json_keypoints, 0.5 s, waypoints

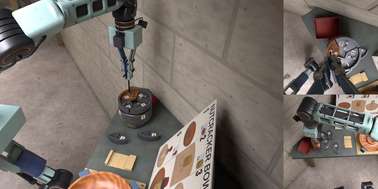R 497 284 198, 0 0 -100, 94 -34 0, 4. Base. Camera 670 -415 674, -14 77 -62, 99 16 -1
{"arm": {"points": [496.7, 283.6, 317.8, 485.4, 287.5, 197.8, 507.7, 279.6, 197.8]}, "base": [0.0, 0.0, 0.000]}

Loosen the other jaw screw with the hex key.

{"arm": {"points": [496.3, 284.0, 318.3, 495.1, 295.0, 198.4, 496.8, 275.0, 198.2]}, "base": [0.0, 0.1, 0.000]}
